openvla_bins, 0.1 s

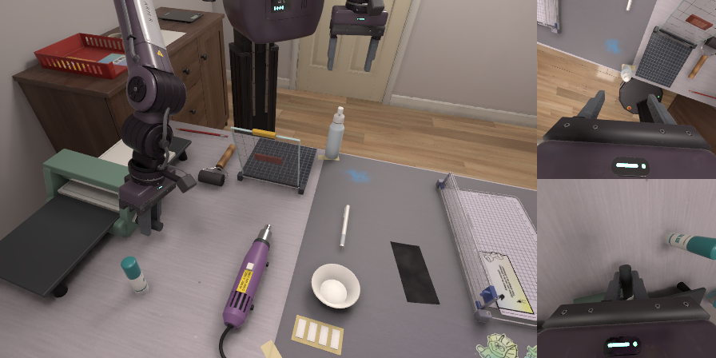R -247 97 653, -18 83 52, -33 45 -83, 19. L 191 -270 738, -2 74 67, -100 -4 1, 77. Camera 564, 2 -74 -67

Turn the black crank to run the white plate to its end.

129 117 120 128 128 128 37 128 128 128 128 128 128 179
